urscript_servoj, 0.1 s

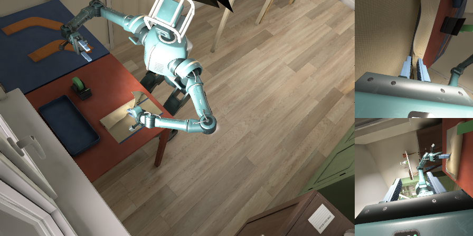R joints 80 73 -74 103 -5 62 -173, 424 -185 271, -2 100 1, 1 1 -100, 66. L joints 88 68 -105 120 -52 38 -154, 378 121 36, 3 -81 -59, 2 -59 81, 17. Torso joints 252. Base. Camera 858 762 1331, -44 -29 -85, -73 66 16
servoj([1.3973, 1.2801, -1.2921, 1.7953, -0.0801, 1.0822, -3.0172]) # right
rq_move(101) # right
servoj([1.5300, 1.1913, -1.8314, 2.1004, -0.9009, 0.6562, -2.6810]) # left
rq_move(217) # left
set_torso([0.252])
set_base([0.000, 0.000, 0.0000])

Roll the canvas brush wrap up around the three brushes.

servoj([1.5383, 1.1858, -1.8347, 2.0987, -0.9091, 0.6647, -2.6690]) # left
rq_move(209) # left
set_base([0.000, 0.000, 0.0001])
